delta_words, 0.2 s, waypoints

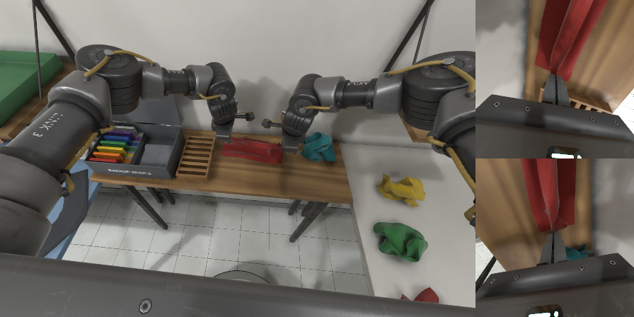R 174 600 477, 3 97 25, 10 -25 96, 2. L -39 596 521, 3 97 25, -10 25 -96, 2. Base. Head 6 54. Camera 679, 0 81 58, 100 0 0

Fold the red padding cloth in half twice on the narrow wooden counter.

R left 3 up 11 near 20 tipnear 4 tipleft 1 close 2 L left 3 up 13 near 23 tipnear 4 tipleft 1 close 2 B500500500
